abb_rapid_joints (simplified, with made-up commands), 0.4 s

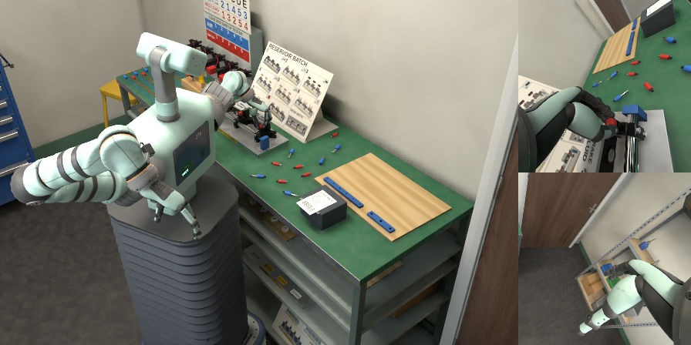R joints 44 126 -10 98 150 -95 42, 353 -433 505, 0 0 -100, 100 0 0, 81, tips 13 -10 103, 18 89 104, 3 90 105. L joints -34 8 85 128 118 -121 7, 27 530 113, 4 -4 -100, -96 -29 -3, 11, tips 12 -24 104, 20 -47 106, 5 -49 105. Torso joints 310. Base. Camera 937 -1089 1284, -40 69 -60, 88 47 -4
T_ROB_R: MoveAbsJ [44.5,125.6,-10.2,98.0,149.5,-95.4,42.3], v10, fine, tool0;
T_ROB_R: g_MoveTo 80.6;
T_ROB_R: Set_thumb [12.6,-10.4,103.3];
T_ROB_R: Set_index [17.8,89.0,104.3];
T_ROB_R: Set_middle [3.4,89.6,105.3];
T_ROB_L: MoveAbsJ [-33.7,7.5,85.5,128.1,117.6,-121.0,6.7], v10, fine, tool0;
T_ROB_L: g_MoveTo 11.1;
T_ROB_L: Set_thumb [12.2,-24.4,104.5];
T_ROB_L: Set_index [20.3,-46.9,105.9];
T_ROB_L: Set_middle [5.2,-49.4,104.8];
Set_torso [309.9];
Set_base [0.0,0.0,0.0];

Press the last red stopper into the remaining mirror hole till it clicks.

T_ROB_L: MoveAbsJ [-33.4,6.9,85.4,127.9,117.1,-121.0,6.0], v10, fine, tool0;
T_ROB_L: g_MoveTo 7.4;
T_ROB_L: Set_thumb [12.5,-26.8,104.7];
T_ROB_L: Set_index [19.8,-44.7,105.2];
T_ROB_L: Set_middle [5.9,-48.9,105.3];
